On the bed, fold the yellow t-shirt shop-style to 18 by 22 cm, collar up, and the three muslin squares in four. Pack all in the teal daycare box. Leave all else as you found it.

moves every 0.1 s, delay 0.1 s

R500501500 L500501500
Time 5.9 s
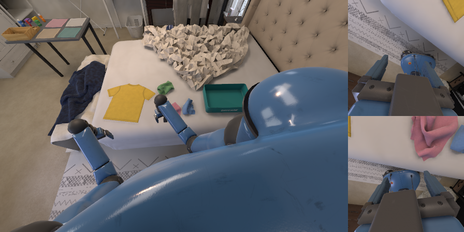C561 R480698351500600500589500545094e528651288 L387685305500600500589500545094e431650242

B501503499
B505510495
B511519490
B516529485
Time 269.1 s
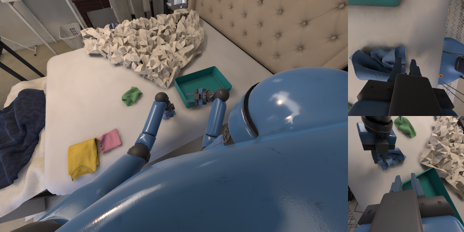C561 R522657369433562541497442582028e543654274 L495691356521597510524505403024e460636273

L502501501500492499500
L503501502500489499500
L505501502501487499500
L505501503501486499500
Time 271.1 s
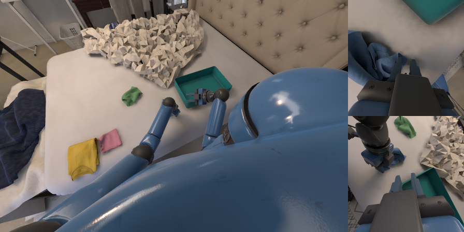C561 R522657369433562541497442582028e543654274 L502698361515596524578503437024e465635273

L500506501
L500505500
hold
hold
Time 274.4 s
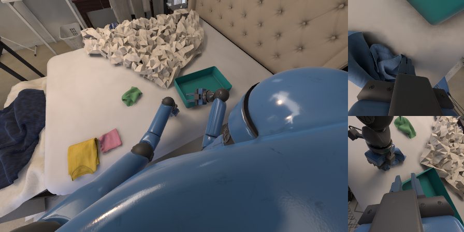C561 R522657369433562541497442582028e543654274 L500699363515596524578503437002e464634275

hold
hold
hold
hold
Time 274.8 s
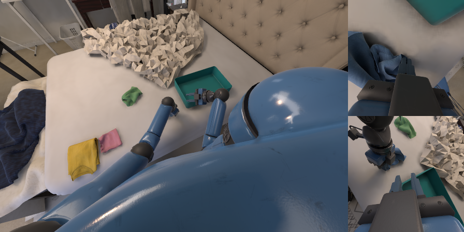C561 R522657369433562541497442582028e543654274 L500699363516596524578503437002e464634275

L499505499
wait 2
L499503499500500500510
L499500499500500500509
L499497500
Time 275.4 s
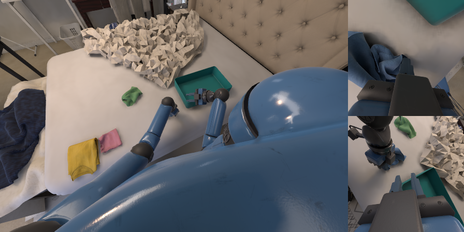C561 R522657369433562541497442582028e543654274 L500699363516596524578503437000e464634274

L500495500499500500516
L501497499498499500500
L502500498496498499513
L504502498493498497500
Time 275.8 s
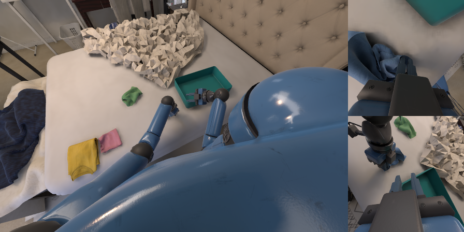C561 R522657369433562541497442582028e543654274 L500697363515596522578502438012e464634275

L504503498492498496500
L503503498493498497500
L502503499495499498500
L501502499497499499500
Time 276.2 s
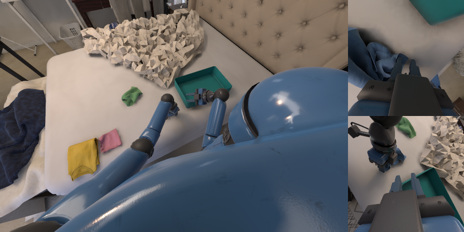C561 R522657369433562541497442582028e543654274 L501698361519597513580492441023e465630279

L501501500499500500503
L501501500500500500500
hold
L500502500
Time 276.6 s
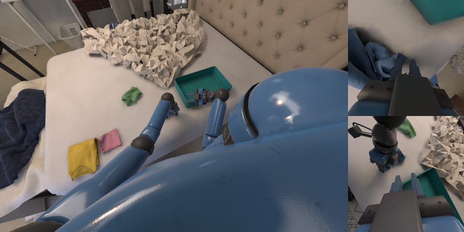C561 R522657369433562541497442582028e543654274 L502698361520597510580490441023e465629281

hold
hold
hold
L500503501
L499504501
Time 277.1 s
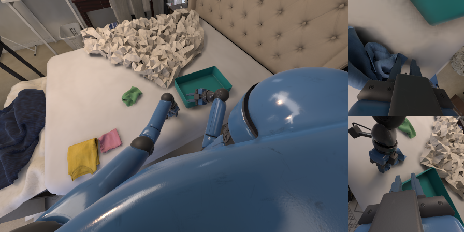C561 R522657369433562541497442582028e543654274 L502698361520597510580490441026e465629280

L499504501
L499505501
hold
L499505500
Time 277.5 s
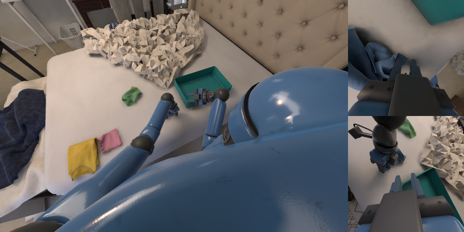C561 R522657369433562541497442582028e543654274 L501699362520597511580490441025e465628281

hold
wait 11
L499506501500500499497
hold
L498505501499501499494
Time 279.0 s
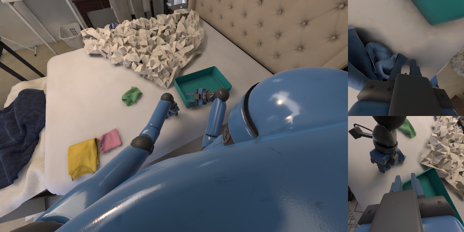C561 R522657370433562541497442582028e543654275 L501699362520597511581490442025e465628281

L499505500498501498500
L500505500498501498497
L499505500
L499505500499500498497
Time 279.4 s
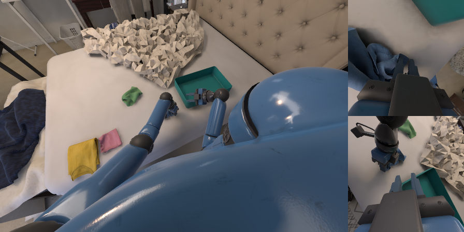C561 R522657369433562541497442582028e543654274 L501699363522597509580487441016e465627282

L499505500499500498500
L500505500498501498497
L499506500498501498500
hold
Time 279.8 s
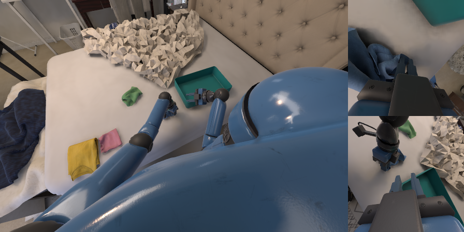C561 R522657369433562541497442582028e543654274 L500699363525597507579485441010e464627283

L499505500499500498500
L499505500499501498497
L499505500499501498500
L500504500499501498495
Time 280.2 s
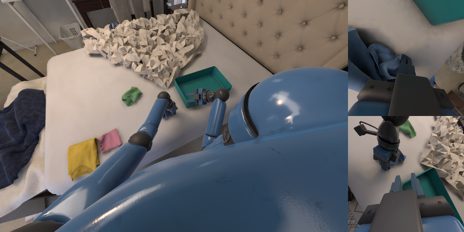C561 R522657369433562541497442582028e543654274 L500699363527596506578482440003e463626284

L499505501
L500505501499500499500
hold
hold
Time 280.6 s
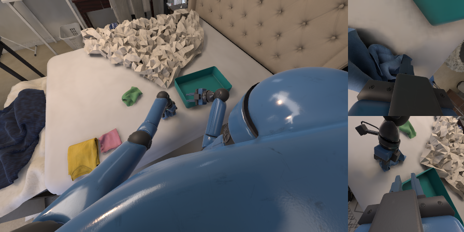C561 R522657370433562541497442582028e543654275 L500699363529596505578480440000e463625286

hold
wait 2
L500503500501500501500
L500501500502499502510
L500497501503499505508
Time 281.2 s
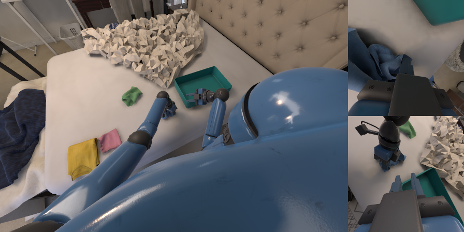C561 R522657369433562541497442582028e543654274 L500699363528596505578480440000e463625285

L500494501505499507513
L501496499506498508500
L501499499506497509509
L503502499506497509500
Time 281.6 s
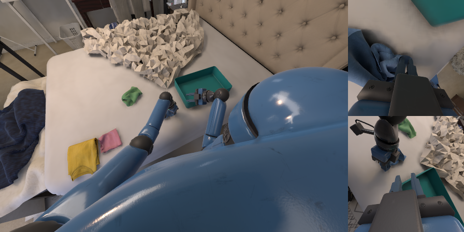C561 R522657369433562541497442582028e543654274 L500697363519597512580492441010e464629280

L504503499506498509510
L504504498506498508500
L504504498506498507500
L504503498504499506500
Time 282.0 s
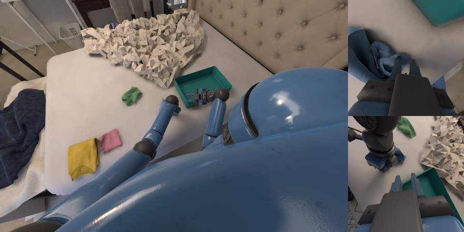C561 R522657369433562541497442582028e543654274 L501698362505598521583508444024e468632276

L503503499502499504500
hold
L500502500500500500503
hold
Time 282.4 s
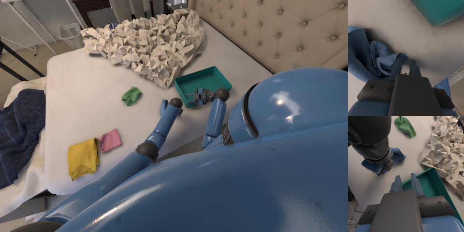C561 R522657369433562541497442582028e543654274 L502698361499597526583515446024e470632274

L500501500
hold
hold
hold
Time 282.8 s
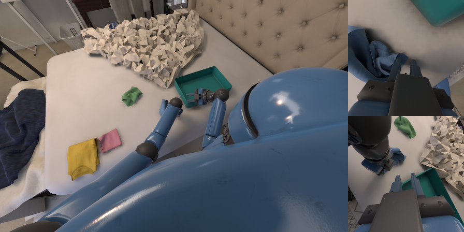C561 R522657369433562541497442582028e543654274 L502698361499597525583515446027e470632274

L500503500
L500504500
L500505500
L500505501
hold
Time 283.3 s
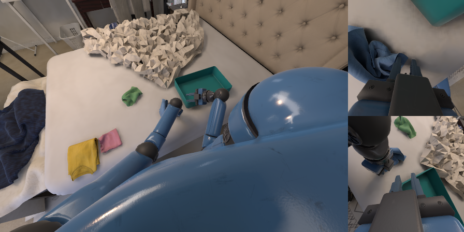C561 R522657369433562541497442582028e543654274 L502699362499597525583515446027e470632275

hold
hold
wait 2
L500504500
hold
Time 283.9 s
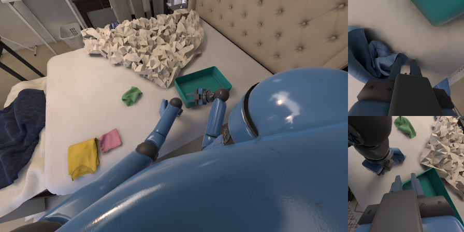C561 R522657369433562541497442582028e543654274 L502699362500597525583514446027e470632275

hold
L500505500
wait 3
L500505501501500501496
L499504501
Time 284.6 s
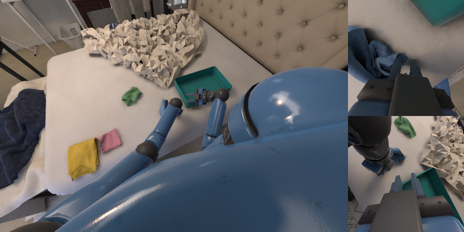C561 R522657369433562541497442582028e543654274 L502699362500597525583515446027e470632275

L499504501501499501493
L499504501
L499504501501500501496
L498505502501500502500
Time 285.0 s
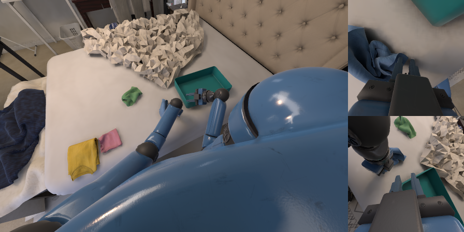C561 R522657369433562541497442582028e543654274 L502699362498597526583516446020e470632275

L498504502501500502497
hold
L498504501501499501496
L498504502
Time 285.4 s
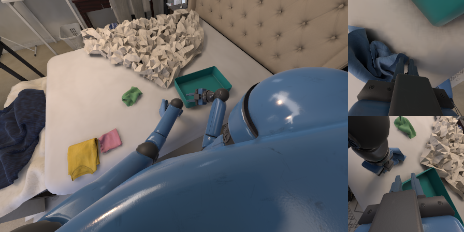C561 R522657370433562541497442582028e543654275 L502699362497596527582518446014e470632275

L498504501501500502500
L498504502502500502500
L498505502502499502496
L498504502
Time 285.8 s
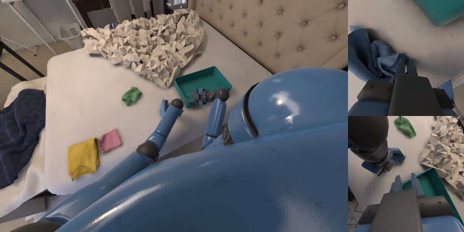C561 R522657369433562541497442582028e543654274 L502699362495596528582520447010e470632274

L498504502501500501495
L498504502501500501500
hold
hold
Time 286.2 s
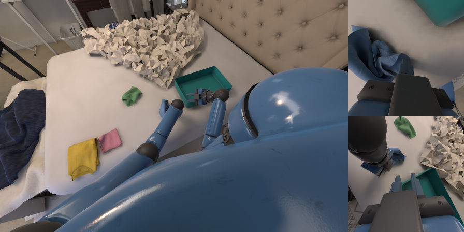C561 R522657369433562541497442582028e543654274 L501699362493595529583522448000e471632274

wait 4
L499502501500499500510
L499500501499498500500
L499497501497497499500
L500494501496496498518
